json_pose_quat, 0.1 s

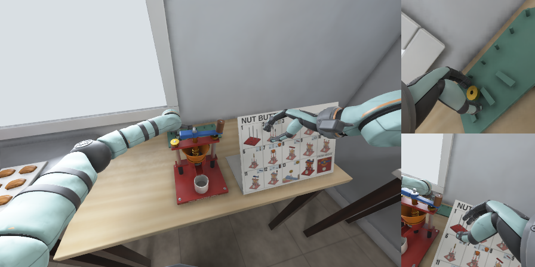R 469 -145 1108, 7 51 -86, 97 17 18, 26, tips 13 20 105, 20 59 105, 6 59 105. L 687 223 864, -1 0 -100, -94 -35 0, 46, tips 13 -10 104, 18 -68 105, 4 -68 105. Base. Head 8 33. Camera 157 12 1363, 75 11 -66, 13 -99 -2
{"right": {"position": [0.469, -0.145, 1.108], "rotation": [0.136, -0.602, -0.754, -0.227], "gripper": 0.026, "thumb": [0.013, 0.020, 0.105], "index": [0.020, 0.059, 0.105], "middle": [0.006, 0.059, 0.105]}, "left": {"position": [0.687, 0.223, 0.864], "rotation": [0.000, 0.822, -0.569, -0.004], "gripper": 0.046, "thumb": [0.013, -0.010, 0.104], "index": [0.018, -0.068, 0.105], "middle": [0.004, -0.068, 0.105]}, "base": [0.000, 0.000, 0.000], "head": [0.136, 0.573]}

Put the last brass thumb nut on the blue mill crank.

{"right": {"middle": [0.006, 0.058, 0.105]}, "left": {"gripper": 0.039, "thumb": [0.013, -0.016, 0.104], "index": [0.018, -0.063, 0.105], "middle": [0.004, -0.063, 0.105]}}
